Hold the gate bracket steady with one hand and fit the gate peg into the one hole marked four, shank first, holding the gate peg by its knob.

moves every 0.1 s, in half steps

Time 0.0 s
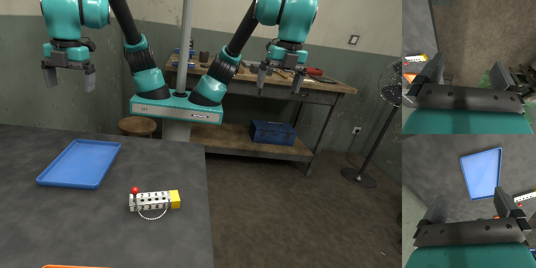C526 R415553409500600501600500499094 L562536416500600500600500499094

hold
R504502496 L496504496500502500500
R511504491498496498460 L491508489498506502472
R522508477496492496460 L477518478496512504500
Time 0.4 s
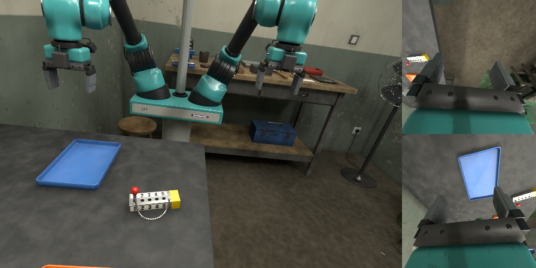C526 R417554408501600500600499501087 L560537414500600499600500496094

R535510464492488493460 L464528467492520505500
R547518453493484491460 L451540454489528507500
R556518448491482491467 L443544448487532509500
R558522442489482491500 L438548444487534509500
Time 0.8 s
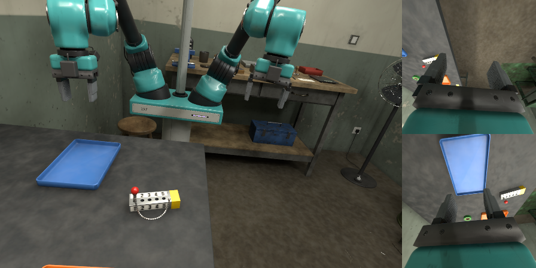C526 R427558398507600494599494513051 L549546404493599493597505475080

R560520442489480489500 L438548444487534509500
R560522442489480489500 L438548442487534511500
R560518442489480489500 L440548444485534511500
R558520442489482489500 L438548444485534509500
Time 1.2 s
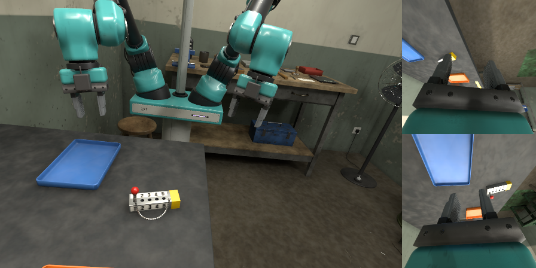C526 R440562385516598488595488529040 L536556392483598487586508450066

R560520440489480489500 L436548443487536509500
R560520442489480489500 L436548443487536511500
R560520444489480489500 L438548444487534511500
R560520442489480489500 L438548444485534511500
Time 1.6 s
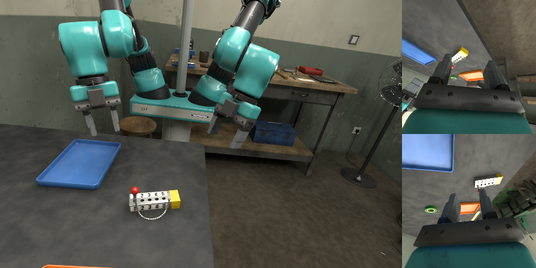C526 R453566372526595483588483544040 L522567380472595484569508429066

R560520442489480487500 L438548444487534509500
R560522444489482487500 L440548446487534509500
R556524446489482489500 L439550448487534511500
R551532453489480489500 L445554454487534511500
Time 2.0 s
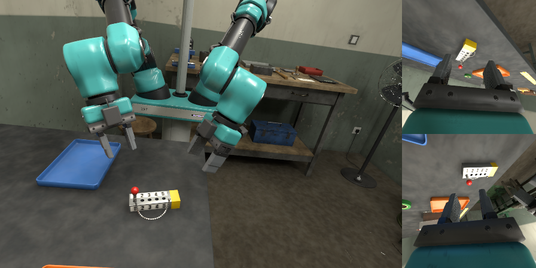C526 R466571360537591481580480557040 L509577368461591484548506413066

R543542463489480489500 L452560463487534509500
R532548474491484491500 L464560473487530509500
R519544487492488493500 L477552486489522507500
R510532495494492494500 L486536495494516506500
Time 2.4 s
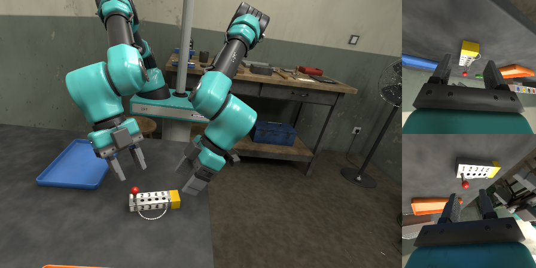C526 R472581355544587480571480567040 L502589363453587486529500404066

R506518498496496496500 L492520499498508502500
R502506498
L500502500
hold
hold
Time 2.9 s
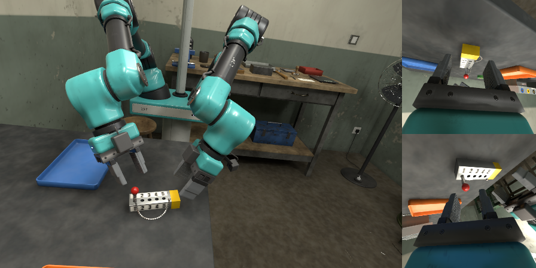C526 R472583355546586479570480568040 L501591363452587487527500404066

hold
R502506500 L498504500
R504512498 L496510500
R504522496 L492520497500502502500
R506530494502498500500 L490528495500502502486
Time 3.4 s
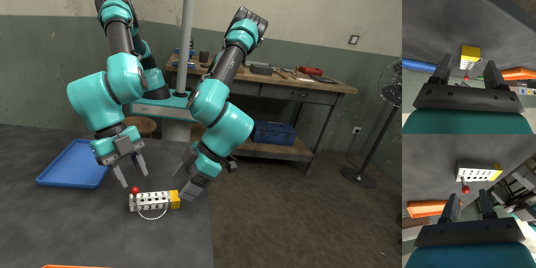C526 R473585355546586479570480568040 L500593363451586487527500404066

R506534494 L492532495
R506530494 L492528495
R506524494 L492522495
R504516496 L494514498
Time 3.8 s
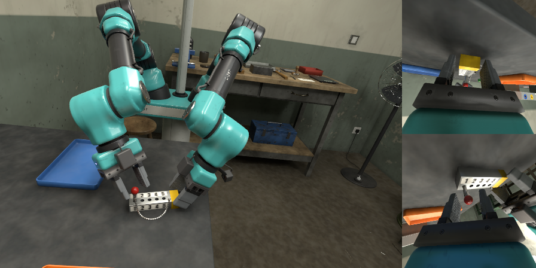C526 R474592353546587480570479569040 L498599362451586487526500403052

L498506500
hold
hold
L500500500500500500460
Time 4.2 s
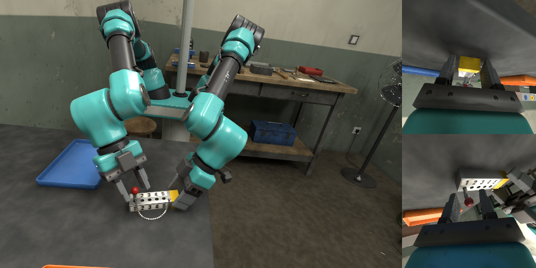C526 R475592353546587480570479569040 L498600362451586487526500403052

L500500500500500500460
L500500500500500500460
L500500500500500500460
hold
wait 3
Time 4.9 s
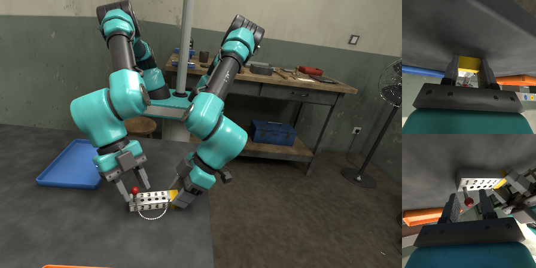C526 R475592353546587480570479569040 L498600362451586487526500403039

R500500500500500500460
hold
hold
hold
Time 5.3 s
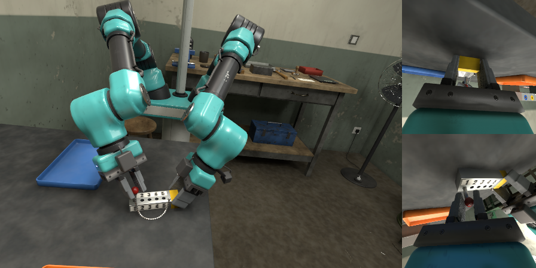C526 R475592353546587480570479569020 L498600362451586487526500403039

hold
hold
R500496500
R500490500
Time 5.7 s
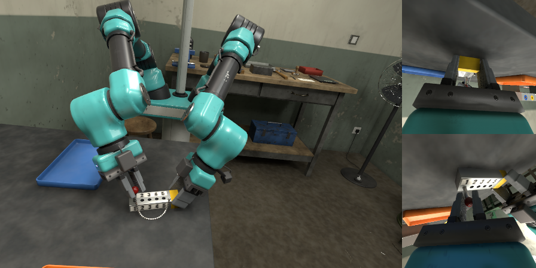C526 R475592353546587480570479569016 L498600362451586487526500403039

R500480500
R500472500
R504470500
R510474503
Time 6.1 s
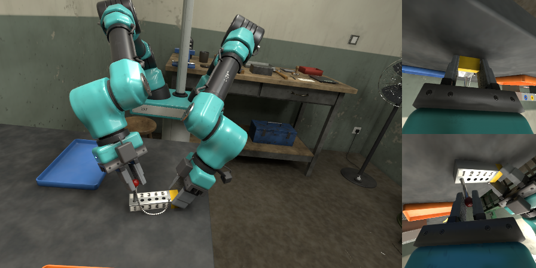C526 R475586353546587480570479568016 L498600362451586487526500403039

R522482508
R537492511
R547500513
R547502513
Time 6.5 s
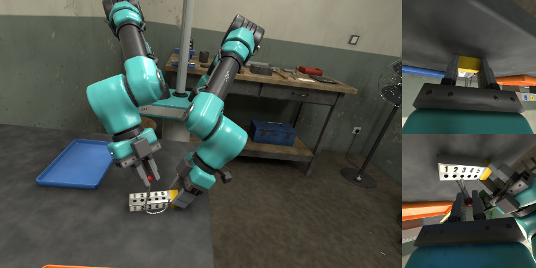C526 R483585356546587480570479569016 L498600362451586487526500403039

R535504510
R518506505
R506506502
hold
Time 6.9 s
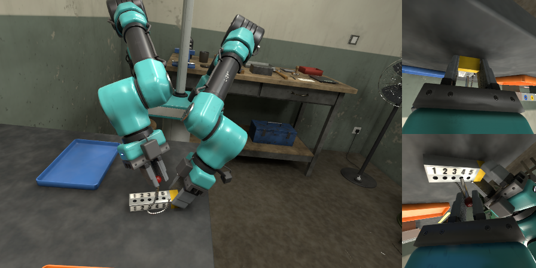C526 R487586357546587480570479568016 L498600362451586487526500403039

hold
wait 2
R500502498
R500504498
R500506500
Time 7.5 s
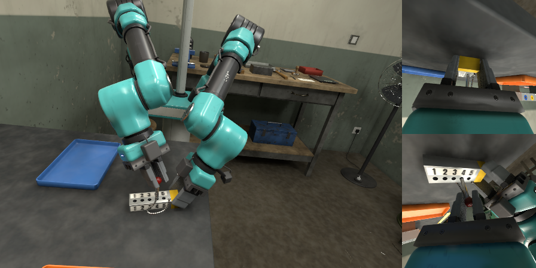C526 R487586357546587480570479569016 L498600362451586487526500403039

R498508500
R498510500
R500510500
hold
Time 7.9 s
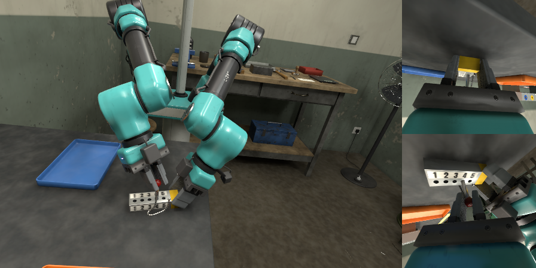C526 R487588357546587480570479569016 L498600362451586487526500403039

hold
hold
R500506500
R500512500
R500518500
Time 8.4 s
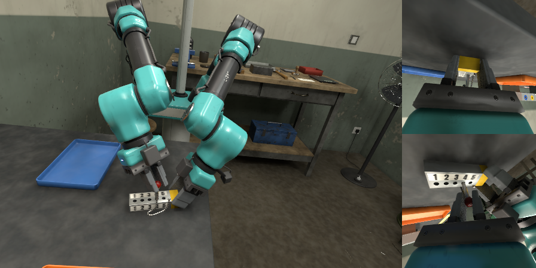C526 R487590357546587480570479569016 L498600362451586487526500403039

R500518500
R500514500
R500508500
hold
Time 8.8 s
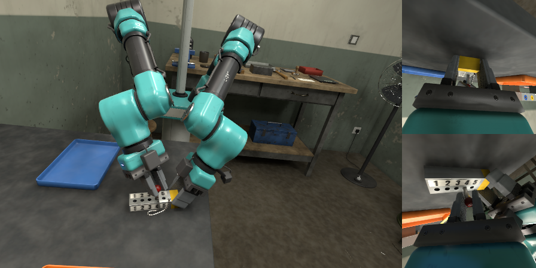C526 R487592357546587480570479569016 L498600362451586487526500403039

hold
R500502500500500500517 L500500500500500500516
hold
hold
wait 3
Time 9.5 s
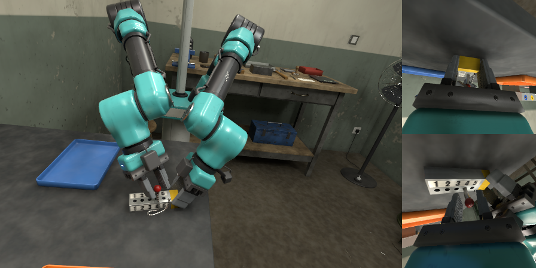C526 R487593357546587480570479569033 L498600362451586487526500403043

hold
hold
R498496500 L502496500
R496488502 L504488500
